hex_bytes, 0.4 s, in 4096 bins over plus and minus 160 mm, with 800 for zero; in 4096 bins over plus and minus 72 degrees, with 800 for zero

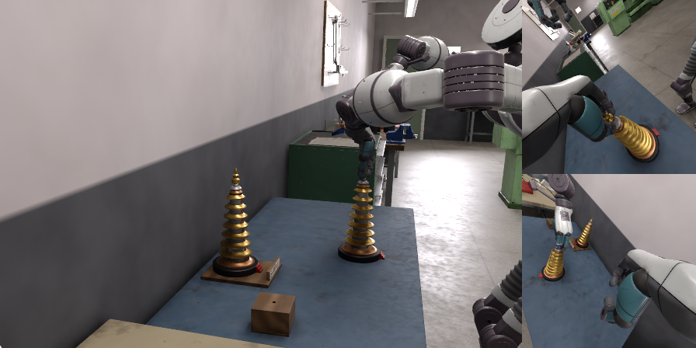R 461 133 1845, -3 100 -1, -95 -3 -31, 13, tips 24 35 133, 26 81 136, 9 54 93. L 333 319 1524, 0 100 3, -35 3 -94, 13, tips 21 -42 152, 34 -76 155, 9 -75 154. Base. Camera 603, 0 21 98, 100 -1 0

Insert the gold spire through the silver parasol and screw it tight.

800800800800800800E408008008008008008008008008007E17F47FD805826CB2FFF800800800800800800800800800800800800
